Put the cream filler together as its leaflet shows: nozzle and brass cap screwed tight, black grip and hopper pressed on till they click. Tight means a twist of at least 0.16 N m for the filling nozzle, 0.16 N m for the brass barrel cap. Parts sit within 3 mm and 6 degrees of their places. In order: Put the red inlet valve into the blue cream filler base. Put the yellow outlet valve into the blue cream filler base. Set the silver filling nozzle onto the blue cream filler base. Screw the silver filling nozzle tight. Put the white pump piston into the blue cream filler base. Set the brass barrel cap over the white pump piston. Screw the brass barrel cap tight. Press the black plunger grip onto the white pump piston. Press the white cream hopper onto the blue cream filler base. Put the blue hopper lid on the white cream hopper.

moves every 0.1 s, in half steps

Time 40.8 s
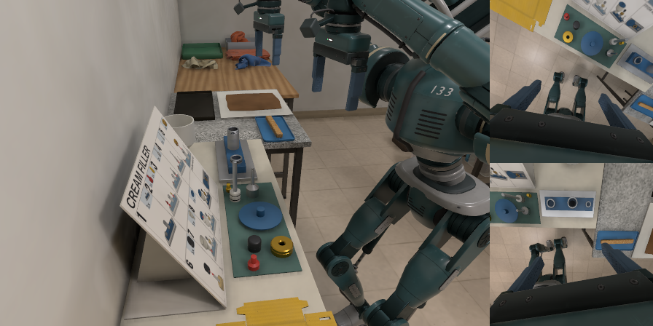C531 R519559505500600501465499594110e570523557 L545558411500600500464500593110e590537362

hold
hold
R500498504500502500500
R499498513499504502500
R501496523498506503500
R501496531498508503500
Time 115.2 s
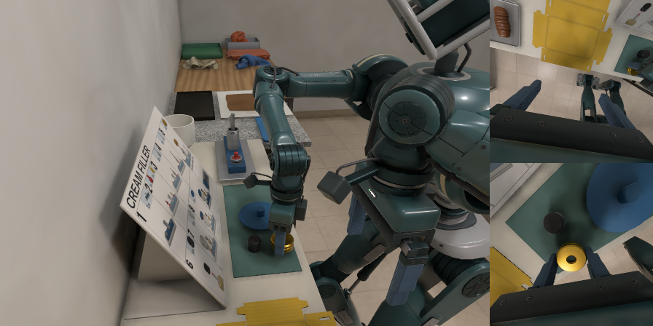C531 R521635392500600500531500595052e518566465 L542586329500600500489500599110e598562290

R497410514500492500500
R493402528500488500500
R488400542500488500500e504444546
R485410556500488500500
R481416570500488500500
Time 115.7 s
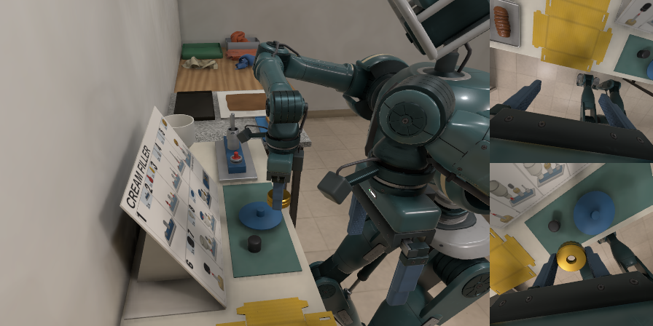C531 R519610403500600499520501598052e519553476 L542586329500600500489500599110e598562290

R478428580501486498500
R475436589503484499500
R475448594503484499500
R475456598500484500500
R473466602500484500500
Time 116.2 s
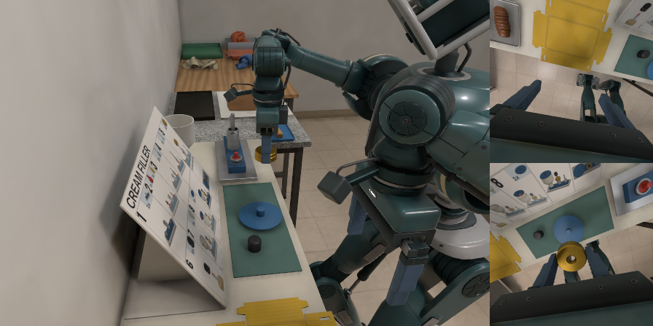C531 R513595427500600499506501600052e522549498 L542586329500600500489500599110e598562290

R471470605502484501500e530500590
R473476604503484499500e534502583
R472478606501484498500e536510582
R472484606500484500500e539514577
R470488610502484501500e541518574
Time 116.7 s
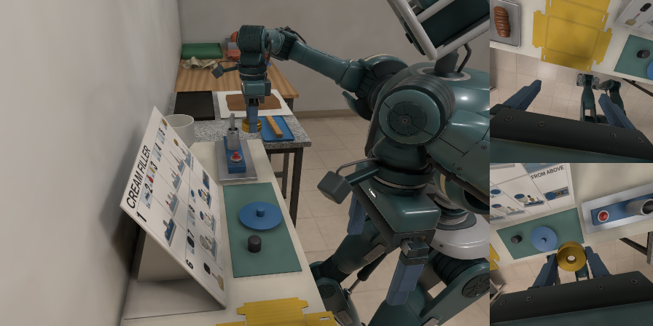C531 R505590455500600499491501600052e531551521 L542586329500600500489500599110e598562290

R472492606502484501500e542518565
R471492608501486498500e545516562
R471496608501486498500
R471498605502486501500
R471502608502486501500
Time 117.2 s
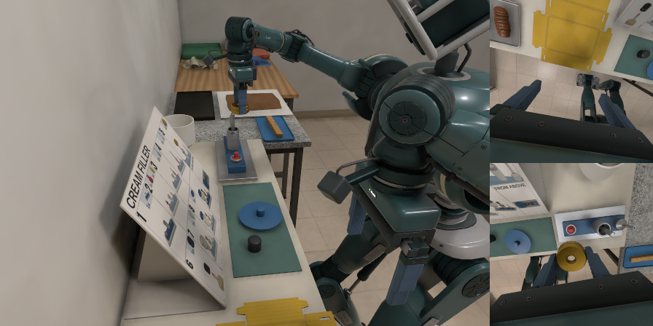C531 R498589483500600499478501597052e542556536 L542586329500600500489500599110e598562290

R472506606502488501500
R476518596500488500500
R478530584500488500500
R487536552502492501500
R493534524502496501500
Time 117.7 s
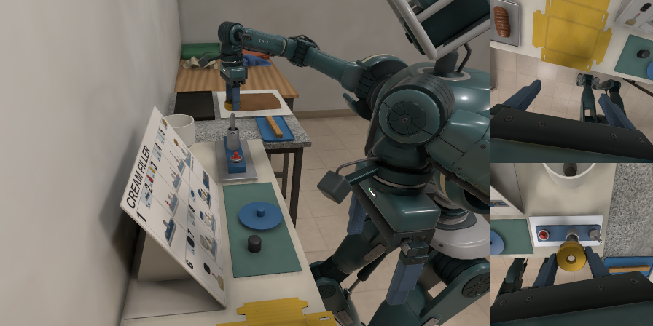C531 R493596503500600500469500595052e551562544 L542586329500600500489500599110e598562290

R498520503
R500506500500498500500
hold
hold
hold
R501512498
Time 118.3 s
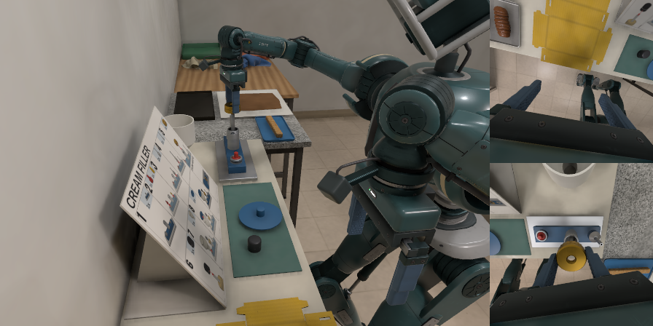C531 R493598503500600500468500595052e551563545 L542586329500600500489500599110e598562290

R501526498
R503530499e503500502
R501524498
R501524498
R500532500
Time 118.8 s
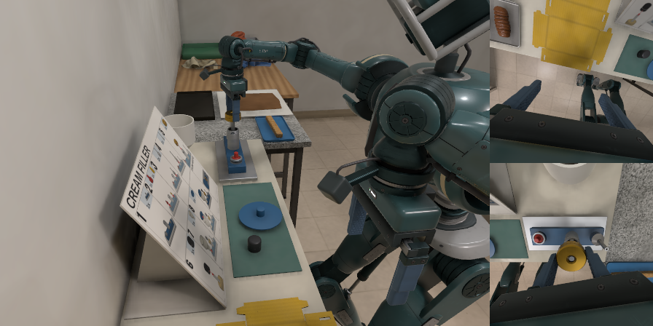C531 R493605503500600500468500595052e552564546 L542586329500600500489500599110e598562290

R502542501
R500544500
R500534500
R500524500
R500510500502500501500
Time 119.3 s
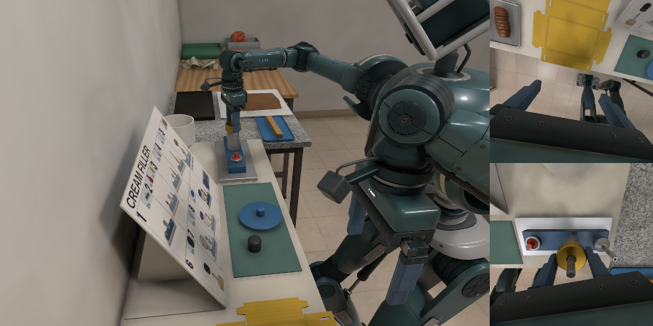C531 R493614503500600499468501595052e553567547 L542586329500600500489500599110e598562290

hold
hold
R501504498502548501500
R501504498502594501500
R501504498500614500500
R501504498501618498500e500498500
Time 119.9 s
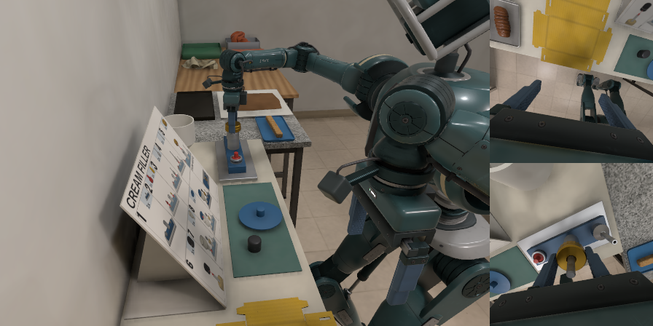C531 R493614503499600500521501598052e553567547 L542586329500600500489500599110e598562290

R501504498500618500500
R501504498500618500500
R501504498500620500500
R501504498500620500500e502496501
R501504498500620500500
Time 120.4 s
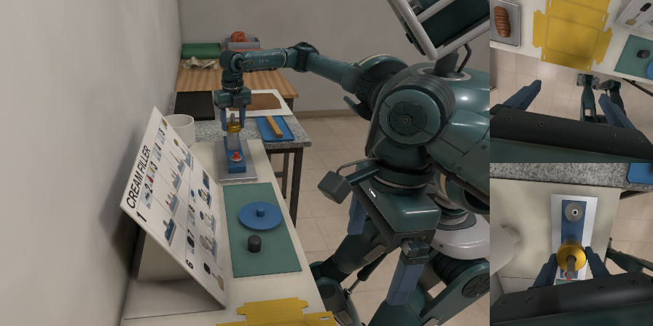C531 R493614503500600500596500528052e553567547 L542586329500600500489500599110e598562290

R501504498500618500500
R501504498499620502500
R501504498499618502500e503498502
R501504498499618502500
R501504498500620500500
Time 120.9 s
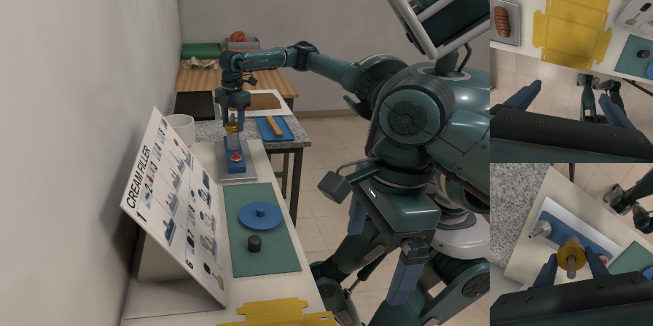C531 R493615503500600500571500430052e553566547 L542586329500600500489500599110e598562290

R501504498502620501500
R501504498502620501500e502496501
R501504498502620501500
R501504498502618501500
R501504498500618500500
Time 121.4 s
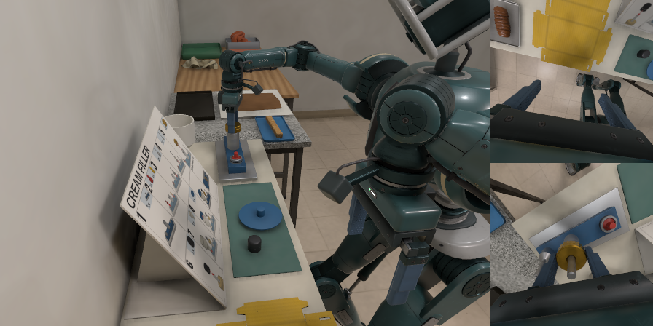C531 R493615503500600500483500401052e553566547 L542586329500600500489500599110e598562290

R501504498500618500500e502498501
R501504498500620500500
R501504498500620500500
R501504498500618500500
R501504498500618500500e502496501
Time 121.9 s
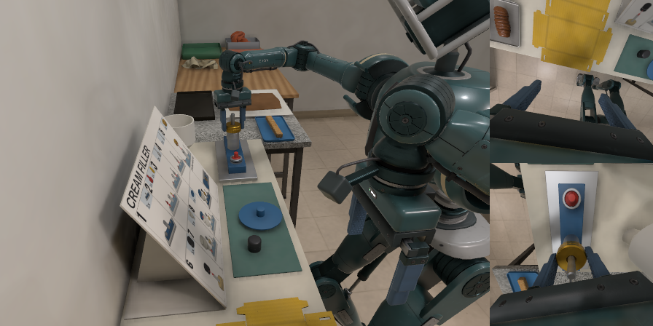C531 R493615503500600500403500477052e553566547 L542586329500600500489500599110e598562290

R501504498499620502500
R501504498499612502500
R501504498499572502500
R501504498500528500500
hold
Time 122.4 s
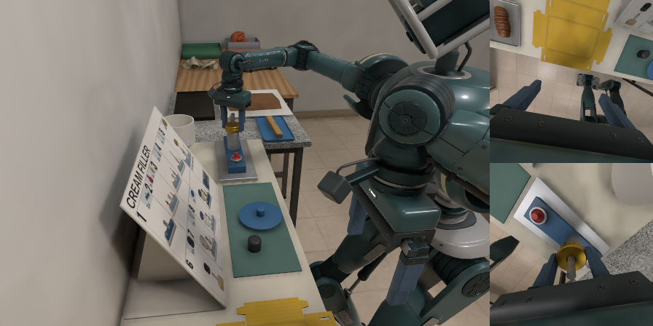C531 R493615503500600500413500549052e553566547 L542586329500600500489500599110e598562290

hold
R500498500
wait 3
R500500500500500500515
R500500500500500500511
hold
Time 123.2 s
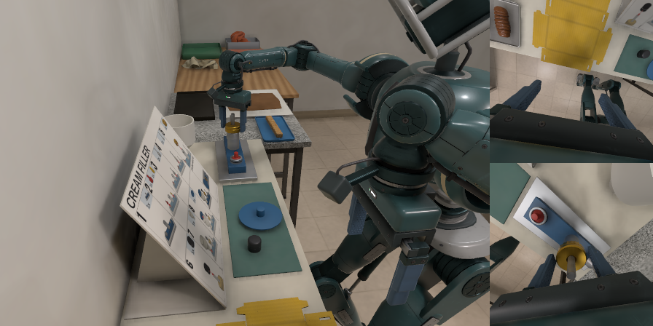C531 R493615503500600500413500550066e553566547 L542586329500600500489500599110e598562290

hold
hold
hold
R500500500500496500500
R500502500500464500500
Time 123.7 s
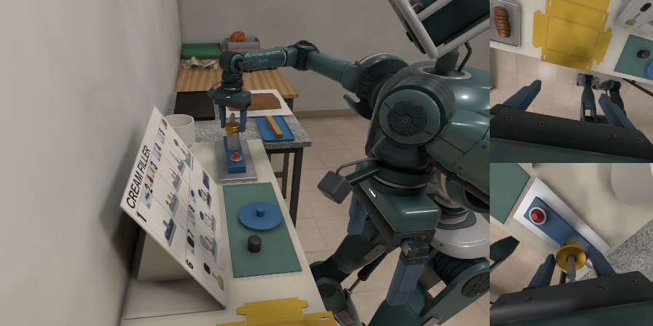C531 R493615503500600500413500549063e553566547 L542586329500600500489500599110e598562290

R501504498500420500500
R501504498500394500500
R500502500500388500500
R500500500500386500500
R500500500500388500500e502498501
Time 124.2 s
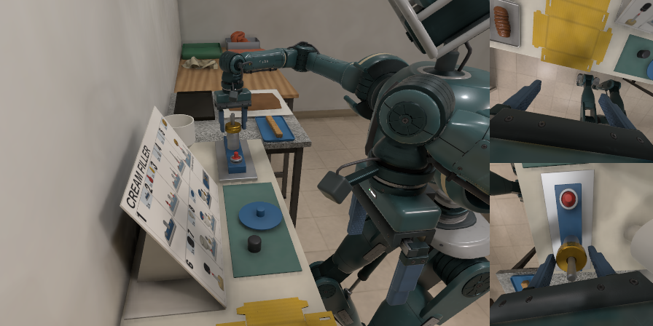C531 R493615503500600500407500463063e553567547 L542586329500600500489500599110e598562290

R500500500500388500500
R500500500500386500500
R500500500500386500500
R500500500500388500500
R500500500500390500500e500498500
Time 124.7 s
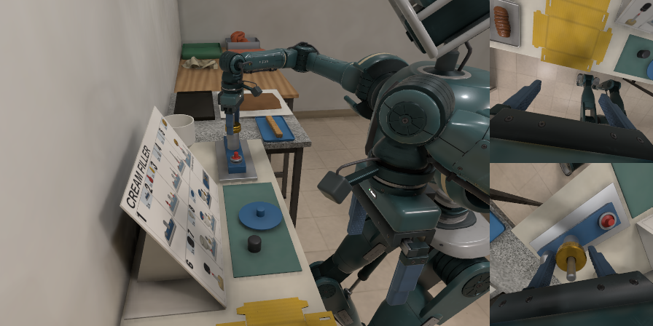C531 R493615503500600500484500401063e553567547 L542586329500600500489500599110e598562290

R500500500502388501500
R500500500500386500500
R500502500501386498500
R500500500501386498500e500498500
R501500498500386500500
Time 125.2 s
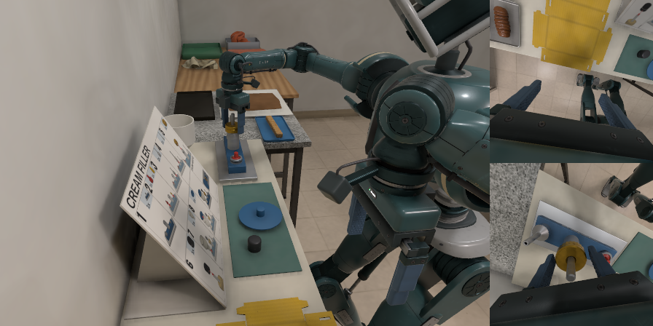C531 R493616503500600500569500427063e553567547 L542586329500600500489500599110e599561290

R500500500500388500500
R500502500500388500500
R500500500501386498500
R500498500501388498500e502498501
R500500500500388500500
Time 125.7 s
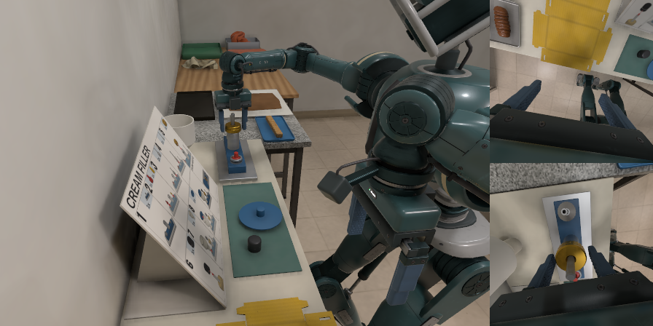C531 R493615503500600500595500531063e553567547 L542586329500600500489500599110e599561290

R500500500500390500460
R500500500500424500460
R500500500500468500460
R498500499500494500490
R498500499500504500490
